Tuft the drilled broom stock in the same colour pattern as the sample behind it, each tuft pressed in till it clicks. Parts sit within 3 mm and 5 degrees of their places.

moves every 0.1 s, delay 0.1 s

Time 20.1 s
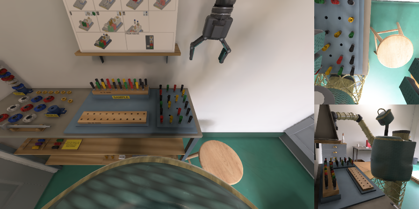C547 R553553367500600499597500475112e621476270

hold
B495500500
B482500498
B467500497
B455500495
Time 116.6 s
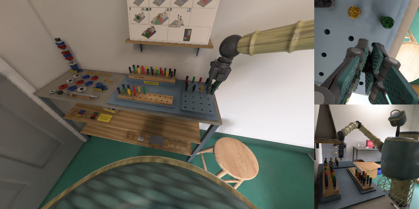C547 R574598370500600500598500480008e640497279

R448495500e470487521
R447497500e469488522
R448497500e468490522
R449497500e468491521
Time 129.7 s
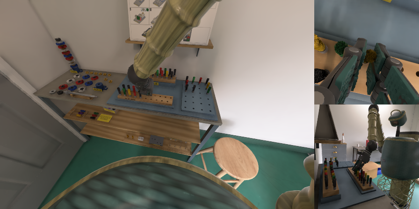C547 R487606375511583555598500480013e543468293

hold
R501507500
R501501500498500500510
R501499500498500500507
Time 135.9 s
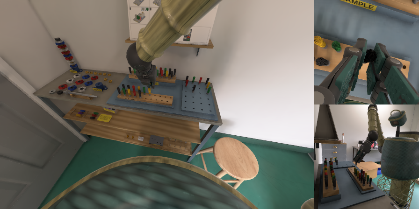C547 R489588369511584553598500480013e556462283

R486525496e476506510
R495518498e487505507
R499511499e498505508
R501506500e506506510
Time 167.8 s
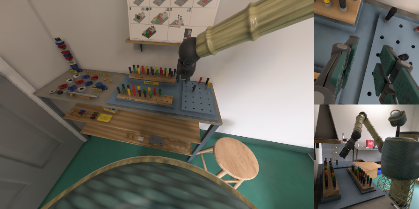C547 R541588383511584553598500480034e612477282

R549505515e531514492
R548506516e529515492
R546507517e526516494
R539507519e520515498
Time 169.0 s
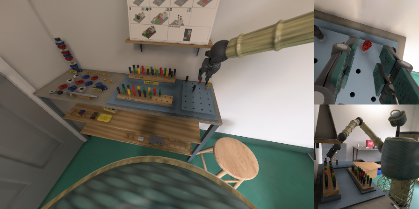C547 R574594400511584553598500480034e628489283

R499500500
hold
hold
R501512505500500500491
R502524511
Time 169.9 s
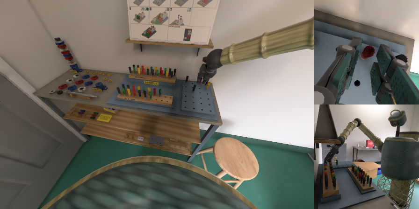C547 R575606406511584553598500480025e627494291

hold
hold
R500500500500500500475
hold
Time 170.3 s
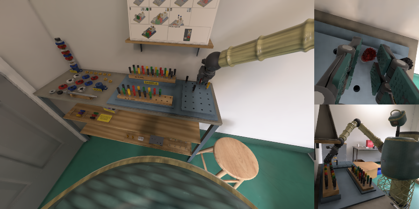C547 R575608407511584553598500480025e627495292

hold
hold
hold
hold
R500491500
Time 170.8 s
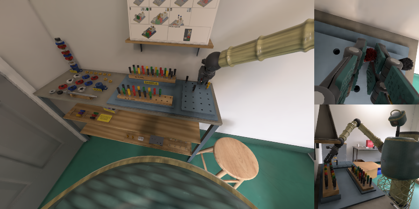C547 R575608407511584553598500480013e627495293

R499481498
R497471487e504488481
R494467475e507484472
R493466466e507482466
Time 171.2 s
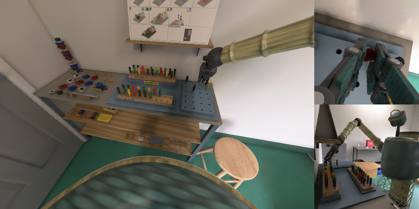C547 R575601405511584553598500480013e628492288

R491468462e505482464
R484472461e501482468
R476477463e495482475
R465487468e485482488
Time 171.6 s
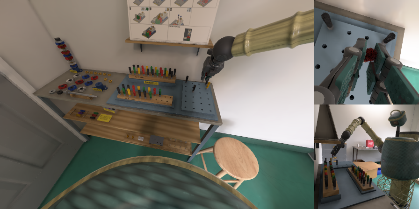C547 R571587389511584554598500480013e630484273

R457497473e477483500
R453504479e471484509
R451507481e467485514
R450508482e465486515
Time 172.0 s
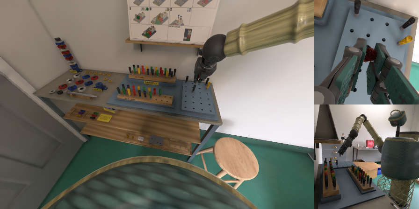C547 R554584377511584553598500479013e620476271

R450508483e464488516
R451508483e463489516
R451508483e461490515
R451509483e460491515
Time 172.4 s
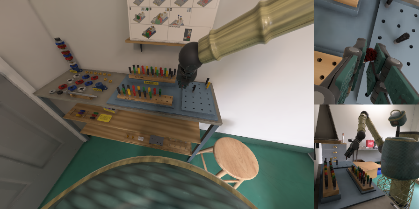C547 R532588369512584553598500479013e604470278

R451509484e459493515
R451510485e457495515
R453511487e458497515
R459514493e461501517
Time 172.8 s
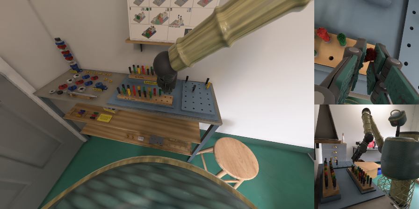C547 R511592362512584553598499479013e585467284

R468516500e468504518
R483514506e482506515
R496510509
R502506507
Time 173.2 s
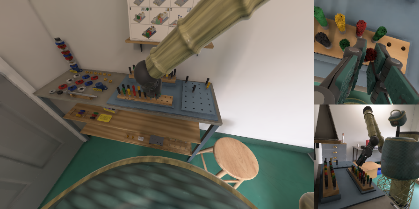C547 R497598361512584553598499479013e570468292

R502504504
R500502503
R500501502
hold
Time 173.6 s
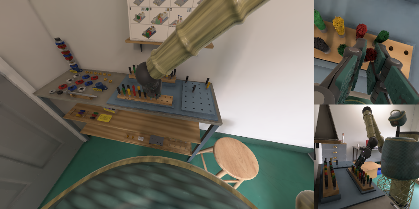C547 R497600363511584553598500480013e570469294

hold
hold
R500504500
R500509500
R500510501
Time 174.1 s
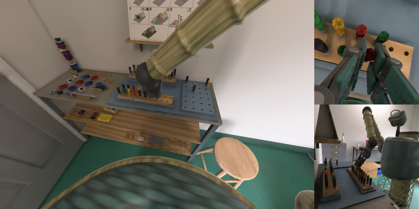C547 R497601364511584553598500480013e570470294

R500508500
R500506500
R500505500
hold
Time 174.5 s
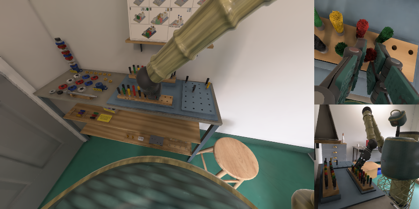C547 R497604364511584553598500480013e567471296

hold
R500500500
hold
R500501500
R500506500e500504505
R500511500
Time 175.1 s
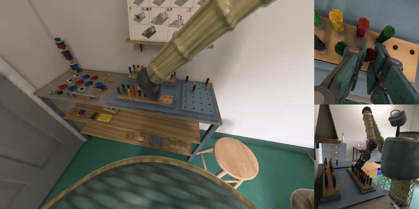C547 R497605364511584553598500480013e567471296

R500513500
R500514501
hold
hold
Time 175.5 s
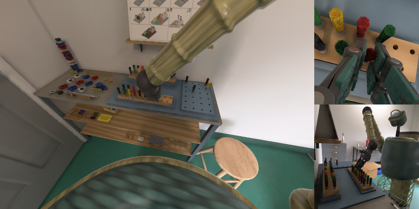C547 R497606364512583555598500479013e566471297

R500507501
R500501501498500500510
R500500501498500501507
hold
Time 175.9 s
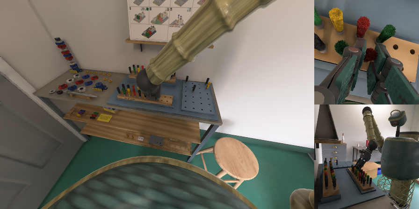C547 R497605363512583554598500479019e566471296

R499499501
hold
R500499500
hold
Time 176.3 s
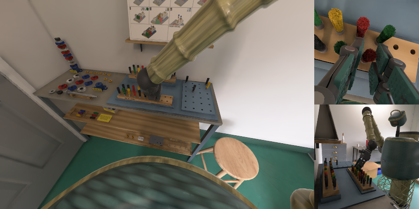C547 R497605364511584553598500480020e568471297

hold
hold
R499490500
R500479500e510493489
R503464500e518490482
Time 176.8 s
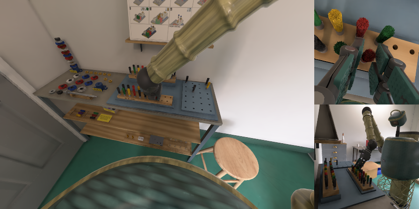C547 R497604363511584553598500480020e568470295

R508457502500500500514e525490477
R524463506e536494478
R540477509e544500481
R550492512e544505486
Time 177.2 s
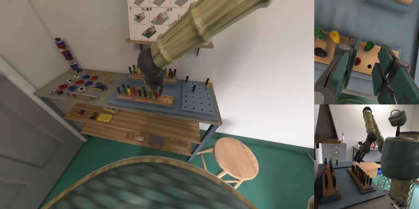C547 R505587365511584553598500480034e585467285

R553501513e542508489
R553505513e541510491
R553507513e540512491
R553508512e538513490
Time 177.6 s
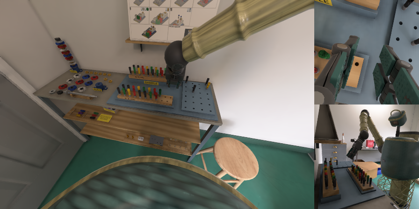C547 R528587371510584553598501480034e604471280

R552508512e537514489
R547508511e533513491
R542508510e528513492
R531507508e519510495
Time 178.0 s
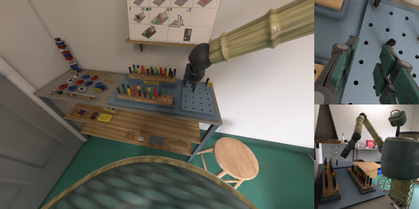C547 R547590376510584553598501480034e616476277

R519506505e510506498
R509505502e504503500
R504504501e502502501
R502503501e501502502
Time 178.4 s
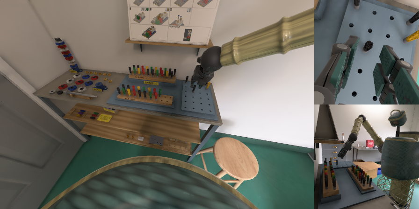C547 R557593378510584553598501480034e622480275

R501502500
hold
hold
hold
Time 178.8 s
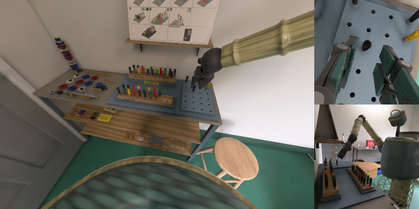C547 R558594378511584553598500480034e623480276

hold
R500512506500500499491
R501524512
R502530515500500500500e499514524
R503528513
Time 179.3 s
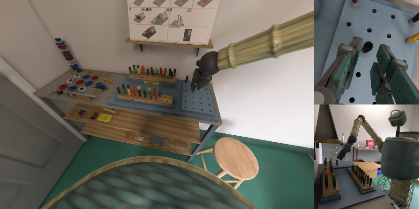C547 R558601382512584553598499480025e621483283

R502519508
R500508504
R500502501
hold
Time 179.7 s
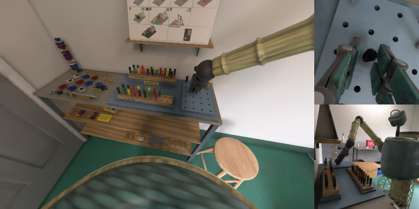C547 R559608385511584553598500480025e621486287

hold
R500499500500500500475
hold
hold
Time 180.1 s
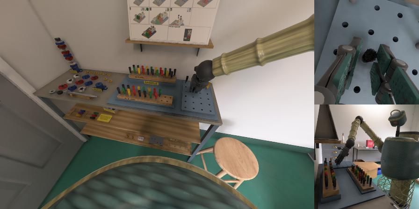C547 R559608385511584553598500480019e621486287

hold
hold
hold
R499492500
R497483499
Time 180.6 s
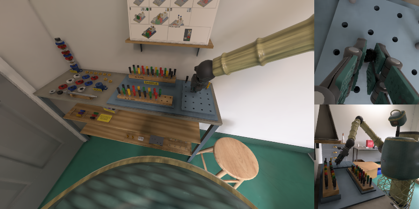C547 R559608385511584553598500480013e621486287

R489475496
R478474493e489487491
R464481490e480487500
R455491487e471487508
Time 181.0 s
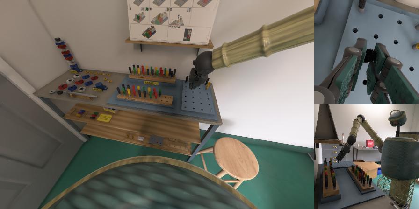C547 R552598383511584553598500480013e618481283

R452498485e466488512
R451500485e465489513
R451501485e464491513
R453502486e465493512
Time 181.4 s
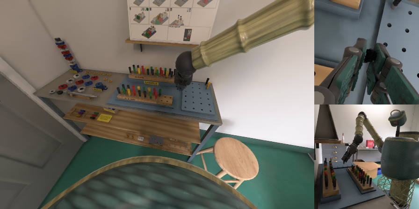C547 R531597376512584553598500479013e604476288

R459503487e468495511
R467504490e474496510
R477505493e482499508
R486504496
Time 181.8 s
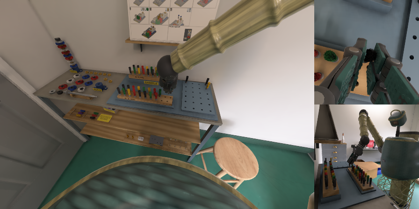C547 R515598371512584553598500479013e589473292

R493503498
R496503499
R497503499
hold
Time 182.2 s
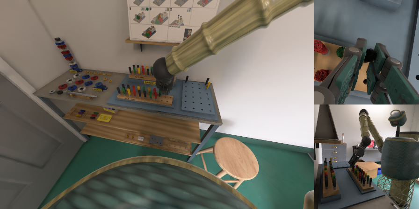C547 R512600370511584553598500480013e585473294

hold
hold
hold
R500505500
R500509500
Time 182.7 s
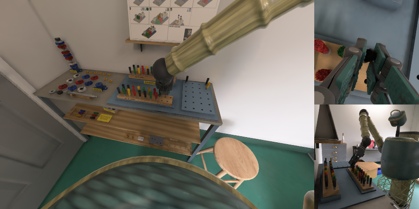C547 R512600370511584553598500480013e585473294

R500510500
R500508499
R500506499
R500506500
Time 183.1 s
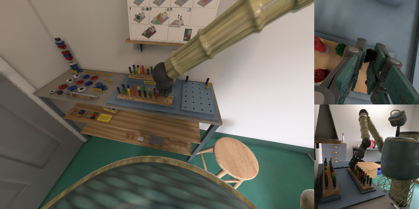C547 R512604370511584553598500480013e583474297

hold
hold
hold
R500506500
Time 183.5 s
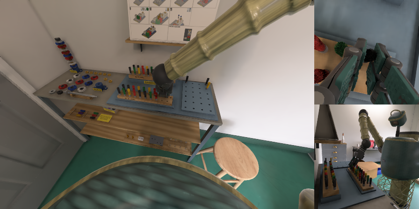C547 R512605370511584553598500480013e583475297

R500511500e498506508
R500512500
R500513500
hold
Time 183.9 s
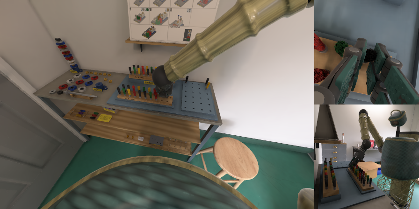C547 R511606370511583554598500480013e583475298

hold
R501506501
R501501501498500500510
R500499500499500500507
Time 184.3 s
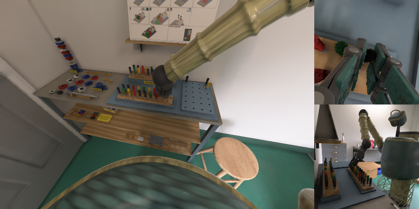C547 R512605370511584554598500480013e583475298

R500499500
hold
hold
hold
R499490500
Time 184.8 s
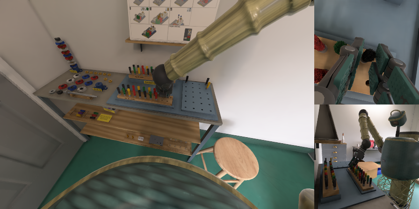C547 R512605370511584553598500480020e583475297

R500479500e508493489
R502465500e515490481
R508457502500500500514e521489474
R524463505e531495474
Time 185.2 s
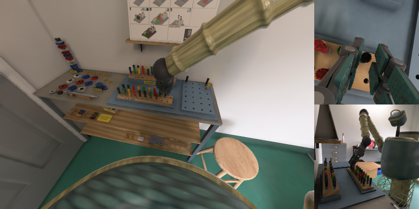C547 R512597370511584553598500480020e586472292

R540475509e540502477
R550490512e543508482
R552499512e541511485
R552504511e539512487
